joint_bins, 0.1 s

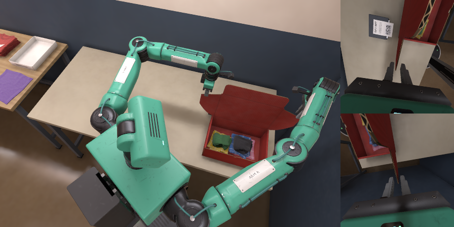R joints 101 17 -105 29 107 -94 -109, 823 -289 1136, -1 2 -100, 87 50 0, 19. L joints 101 32 -90 97 100 -95 5, 589 118 1138, -1 0 -100, -87 -49 1, 19. Torso joints 692. Base. Camera -42 -256 2019, 38 39 -84, 73 -68 1

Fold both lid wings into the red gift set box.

126 130 128 132 128 132 130 32 125 128 126 129 125 131 128 32 129 128 128 128
